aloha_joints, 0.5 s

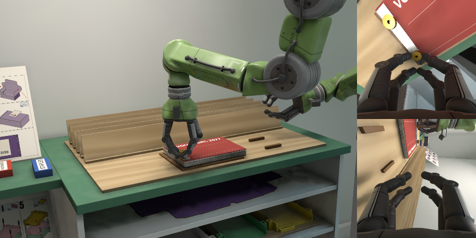R joints 14 -21 46 41 -132 101 33, 445 -37 931, 26 94 -21, 1 22 98, 19, tips 18 -17 147, 18 17 147, -18 17 147, -18 -18 147. L joints 27 -19 21 98 136 125 161, 344 330 877, 0 0 -100, -61 -79 0, 19, tips 18 18 146, 18 -18 147, -18 -7 147, -18 8 147. Torso joints 847. Base. Camera -649 799 1257, 88 -41 -25, -43 -90 -3
[0.469, -0.334, 0.372, 1.717, 2.378, 2.186, 2.814, 0.15, 0.018, 0.018, 0.146, 0.018, -0.018, 0.147, -0.018, -0.007, 0.147, -0.018, 0.008, 0.147, 0.250, -0.374, 0.809, 0.724, -2.304, 1.765, 0.573, 0.15, 0.018, -0.017, 0.147, 0.018, 0.017, 0.147, -0.018, 0.017, 0.147, -0.018, -0.018, 0.147, 0.847, 0.000, 0.000, 0.000]

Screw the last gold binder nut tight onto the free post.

[0.470, -0.334, 0.374, 1.713, 2.377, 2.180, 2.774, 0.00, 0.018, -0.001, 0.138, 0.018, 0.011, 0.134, -0.018, 0.020, 0.132, -0.018, -0.018, 0.132, 0.251, -0.376, 0.809, 0.725, -2.304, 1.766, 0.572, 0.15, 0.018, -0.017, 0.146, 0.018, 0.018, 0.147, -0.018, 0.017, 0.147, -0.018, -0.017, 0.147, 0.848, 0.000, 0.000, 0.000]
